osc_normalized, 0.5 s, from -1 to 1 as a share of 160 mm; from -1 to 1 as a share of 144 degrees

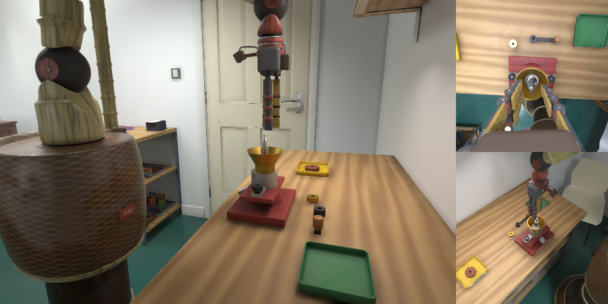R 539 195 250, 0 0 -100, 17 -99 0, 38. Base. Camera 755 -520 346, -42 88 -23, 91 42 -3

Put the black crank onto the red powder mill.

[0.633, 0.063, -0.477, 0.001, -0.001, 0.310, 0.26, 0.000, 0.000, 0.000]
